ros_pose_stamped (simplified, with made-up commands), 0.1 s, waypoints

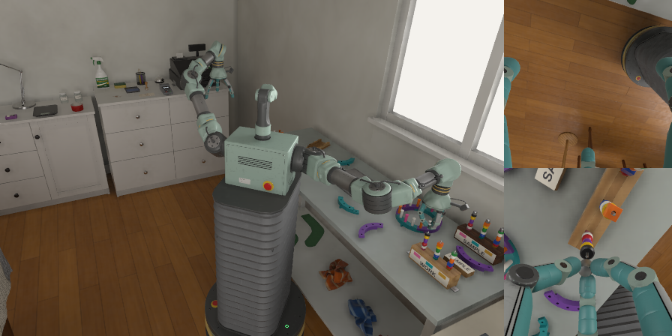R -32 -698 184, 0 -1 -100, -70 72 -1, 11, tips 0 -17 146, 10 6 146, -10 5 147. L 498 414 398, 0 0 -100, 0 -100 0, 142, tips 0 82 147, 71 -41 147, -71 -41 147. Base. Camera -1323 -428 1044, 82 29 -49, 34 -94 2
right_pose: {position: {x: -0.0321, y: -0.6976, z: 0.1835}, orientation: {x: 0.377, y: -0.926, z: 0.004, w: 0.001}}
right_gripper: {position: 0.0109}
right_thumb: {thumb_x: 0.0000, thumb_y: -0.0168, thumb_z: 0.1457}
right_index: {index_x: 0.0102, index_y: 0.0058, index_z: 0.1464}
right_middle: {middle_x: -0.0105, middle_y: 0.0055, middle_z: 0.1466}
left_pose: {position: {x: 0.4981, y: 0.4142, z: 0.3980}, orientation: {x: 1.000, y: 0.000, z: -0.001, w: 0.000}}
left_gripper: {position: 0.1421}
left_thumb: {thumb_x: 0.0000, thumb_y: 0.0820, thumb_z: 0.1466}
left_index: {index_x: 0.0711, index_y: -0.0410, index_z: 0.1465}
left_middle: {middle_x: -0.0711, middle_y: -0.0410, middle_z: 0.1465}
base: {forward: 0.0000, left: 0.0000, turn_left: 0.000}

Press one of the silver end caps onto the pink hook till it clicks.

right_pose: {position: {x: -0.0325, y: -0.6980, z: 0.1836}, orientation: {x: 0.380, y: -0.925, z: 0.000, w: 0.002}}
right_gripper: {position: 0.0000}
right_thumb: {thumb_x: 0.0000, thumb_y: -0.0117, thumb_z: 0.1437}
right_index: {index_x: 0.0058, index_y: 0.0023, index_z: 0.1441}
right_middle: {middle_x: -0.0058, middle_y: 0.0010, middle_z: 0.1434}
left_pose: {position: {x: 0.4981, y: 0.4146, z: 0.3983}, orientation: {x: 1.000, y: 0.000, z: 0.000, w: 0.000}}
base: {forward: 0.0001, left: 0.0003, turn_left: 0.001}
